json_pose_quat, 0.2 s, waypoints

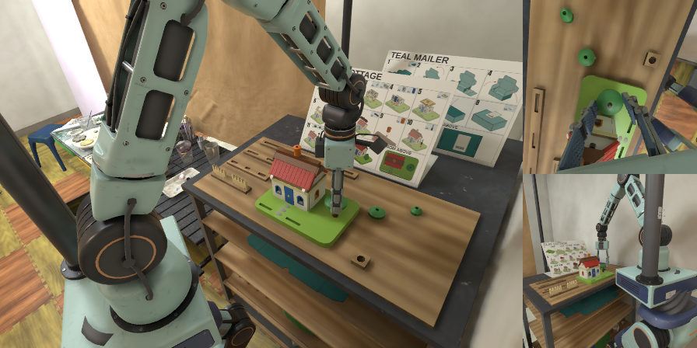R 474 67 92, 0 -1 -100, -62 -78 0, 55. Base. Camera 113 -353 598, 30 74 -61, 89 -45 -11
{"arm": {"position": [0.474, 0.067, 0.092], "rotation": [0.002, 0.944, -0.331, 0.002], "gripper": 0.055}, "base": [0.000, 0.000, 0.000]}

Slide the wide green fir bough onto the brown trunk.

{"arm": {"position": [0.474, 0.067, 0.077], "rotation": [0.002, 0.944, -0.331, 0.004], "gripper": 0.045}}
